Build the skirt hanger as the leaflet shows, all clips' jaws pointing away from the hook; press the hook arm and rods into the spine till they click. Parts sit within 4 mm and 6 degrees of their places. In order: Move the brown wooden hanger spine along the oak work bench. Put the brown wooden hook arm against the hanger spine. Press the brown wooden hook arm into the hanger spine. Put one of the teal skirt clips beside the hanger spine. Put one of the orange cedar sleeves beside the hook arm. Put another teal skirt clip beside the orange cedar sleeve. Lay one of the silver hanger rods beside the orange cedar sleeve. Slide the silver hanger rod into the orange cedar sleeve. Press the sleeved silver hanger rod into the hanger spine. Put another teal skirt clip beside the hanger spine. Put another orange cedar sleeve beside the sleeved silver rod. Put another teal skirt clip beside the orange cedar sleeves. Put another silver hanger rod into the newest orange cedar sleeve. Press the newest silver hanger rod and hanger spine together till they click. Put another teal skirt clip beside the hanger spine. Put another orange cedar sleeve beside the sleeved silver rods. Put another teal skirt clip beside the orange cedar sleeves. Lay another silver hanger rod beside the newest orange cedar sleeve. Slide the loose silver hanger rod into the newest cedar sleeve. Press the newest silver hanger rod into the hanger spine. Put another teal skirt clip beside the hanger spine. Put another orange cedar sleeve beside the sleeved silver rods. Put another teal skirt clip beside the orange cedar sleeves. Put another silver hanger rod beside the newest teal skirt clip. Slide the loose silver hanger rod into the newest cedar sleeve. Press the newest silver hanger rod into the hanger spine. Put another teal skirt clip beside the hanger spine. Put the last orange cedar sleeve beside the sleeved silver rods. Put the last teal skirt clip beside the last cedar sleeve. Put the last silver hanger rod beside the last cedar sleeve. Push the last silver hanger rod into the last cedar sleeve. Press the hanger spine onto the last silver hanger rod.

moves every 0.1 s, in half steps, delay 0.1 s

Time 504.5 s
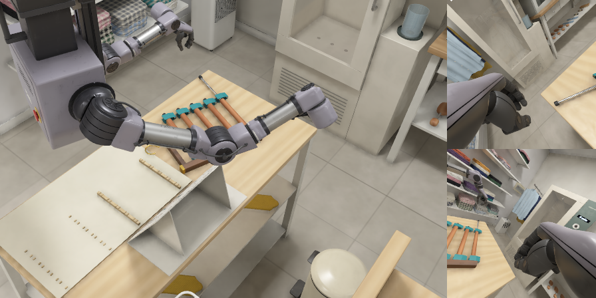C547 R578780562496594535503465594000t515541624i521551625m505549625r488541560l473539555e509759496 L473818702500600500425500434018t515470624i522437626m505437625r489460566l473462559e403781624

R452556565476530501500 L520500500500508500500
R450556567477530502500 L521500499500508500500
R450556567477528502500 L521500499500508500500
R452556565477528502500 L521500499500510500500
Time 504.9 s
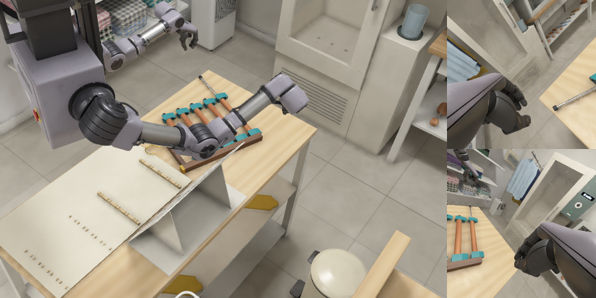C547 R568793576500598519525482595000t515541624i521551625m505549625r488541560l473539555e495770510 L478818702500600500421500438018t515470624i522437626m505437625r489460566l473462559e408778625

R450562567477528502500 L520500500500510500500
R453570561479526501500 L521498502500508500500
R466584543484520501500 L523500501500508500500
R481590524492512500500 L521500499500508500500
